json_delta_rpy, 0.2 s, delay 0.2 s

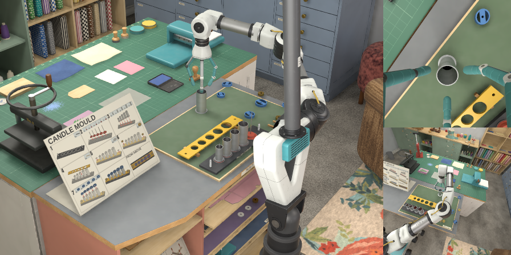R 663 -319 998, 0 0 -100, -98 -18 0, 66, tips 0 -39 199, 34 20 199, -34 20 199. Base. Camera -770 1438 2275, 54 -64 -55, -76 -65 1

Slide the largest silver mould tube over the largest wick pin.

{"arm": {"position": {"x": -0.4, "y": -0.9, "z": -12.7}, "grip": 0.33, "thumb": {"thumb_x": 0.0, "thumb_y": -0.8, "thumb_z": 1.0}, "middle": {"middle_x": -1.2, "middle_y": -0.5, "middle_z": 0.1}}}
